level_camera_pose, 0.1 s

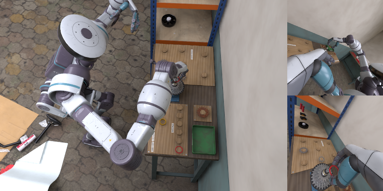R 157 1317 826, 0 100 0, 76 0 64, 36, tips 21 28 153, 33 85 154, 9 85 154. L -150 1190 1129, -52 32 -79, -86 -20 48, 119, tips 21 14 152, 30 -130 154, 6 -130 154. Base. Camera 2341, -2 88 48, 100 2 0
R539829457500600500576500564036t500500500i500500500m500500500 L463798532448532421414480548119t500500500i500500500m500500500 B500500500

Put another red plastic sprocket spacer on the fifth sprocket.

R539832460500600501576500565022t500504499i500498500m500499499 L463798532448532420414480548119
